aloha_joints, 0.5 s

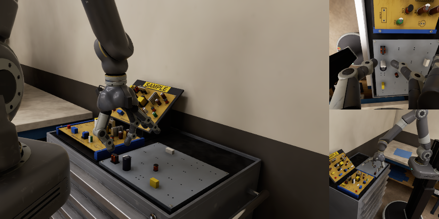R joints -8 20 -10 128 -5 33 18, 487 -18 76, 6 -3 -100, 85 -52 7, 35, tips 0 -30 176, 30 125 157, 0 28 178, -30 125 157. Torso joints 899. Base. Camera -177 -329 378, 93 25 -26, 27 -96 5
[-0.142, 0.348, -0.181, 2.236, -0.085, 0.583, 0.323, 0.23, 0.000, -0.030, 0.176, 0.030, 0.125, 0.157, 0.000, 0.028, 0.178, -0.030, 0.125, 0.157, 0.899, 0.000, 0.000, 0.000]

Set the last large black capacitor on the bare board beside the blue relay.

[-0.138, 0.346, -0.252, 2.283, -0.054, 0.541, 0.458, 0.23, 0.000, -0.030, 0.176, 0.030, 0.124, 0.157, 0.000, 0.028, 0.178, -0.030, 0.124, 0.158, 0.899, 0.000, 0.000, 0.000]
